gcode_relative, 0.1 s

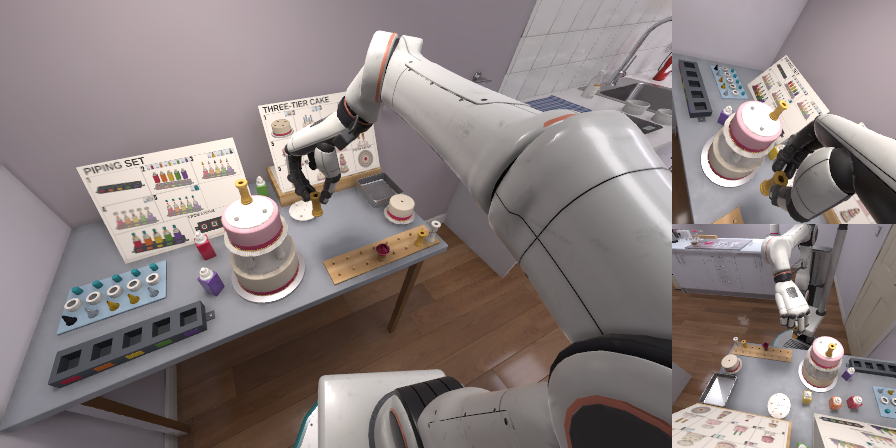R 475 177 1093, 0 -1 -100, 53 85 -1, 18, tips 22 47 176, 34 85 178, 9 87 178, -15 61 79, -31 60 72. Base. Camera 21 153 1460, 70 -3 -72, -5 -100 0

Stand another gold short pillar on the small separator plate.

G91 G1 X-4.2 Y22.4 Z9.8 A-0.3 B0.0 C0.3 S2.8
